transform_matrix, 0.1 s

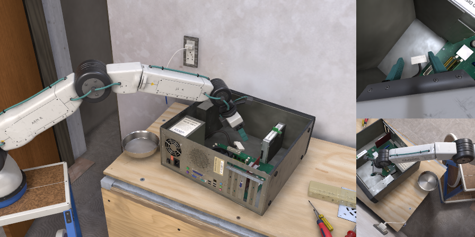R 155 -931 952, -3 -49 -87, -100 5 0, 64. Camera -808 -350 1725, 80 -27 -54, -31 -95 0
matrix: -0.044 -0.999 -0.028 0.155 -0.873 0.052 -0.485 -0.931 0.486 0.003 -0.874 0.952; gripper: 0.064

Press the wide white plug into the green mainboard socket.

matrix: -0.047 -0.999 -0.027 0.154 -0.873 0.054 -0.485 -0.929 0.486 0.000 -0.874 0.945
